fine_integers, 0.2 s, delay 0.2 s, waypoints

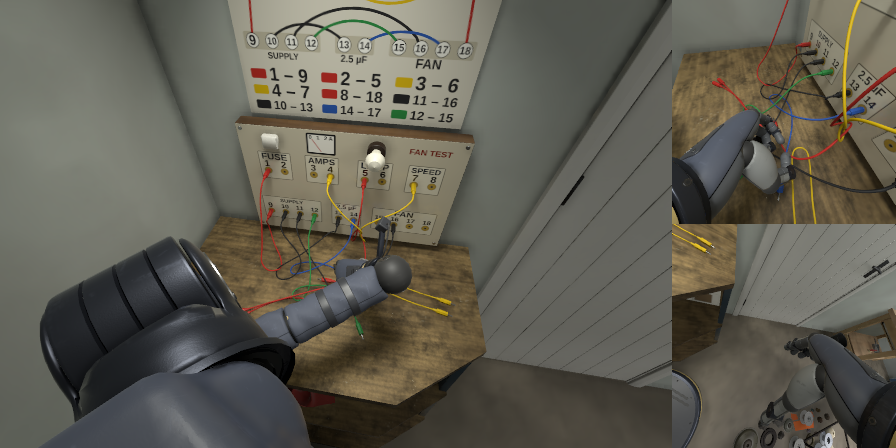R 361 -193 160, -14 -6 -99, 98 10 -14, 96, tips 15 -12 123, 21 106 124, 4 106 125, -13 107 122, -28 104 102. L 447 376 85, 54 24 -80, 63 -75 20, 6, tips 18 -32 106, 18 -63 108, 6 -44 74, -10 -40 67, -21 -39 59. Base. Head 49 46. Camera 103 61 729, 46 53 -72, 76 -65 0
36076,-19281,16004,-20553,-22833,2079,9600,1500,-1207,12306,2110,10567,12423,396,10634,12532,-1254,10672,12162,-2815,10439,10221,44685,37585,8493,-27461,-11015,-9773,646,1786,-3176,10634,1791,-6268,10783,625,-4375,7430,-999,-3991,6650,-2101,-3898,5949,0,0,0,8596,7987

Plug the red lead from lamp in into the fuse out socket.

36030,-19286,15975,-20531,-23019,2060,9600,1492,-1200,12307,2113,10562,12425,393,10631,12533,-1256,10666,12164,-2816,10434,10224,45558,36985,7720,-26455,-9575,-8415,708,1772,-3116,10680,1728,-6278,10800,613,-4309,7375,-1006,-4014,6656,-2073,-3886,5954,-14,2,-4,8572,7983
